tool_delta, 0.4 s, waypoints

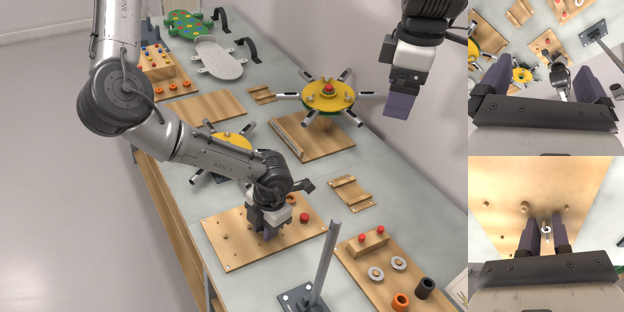R 75 733 546, 0 100 0, 62 0 -78, 22. L 281 382 566, 0 100 0, -37 0 -93, 94. Base. Camera 756, 0 68 73, 100 0 0

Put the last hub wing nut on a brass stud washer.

R499501500500500500478 L500500500 B500500500
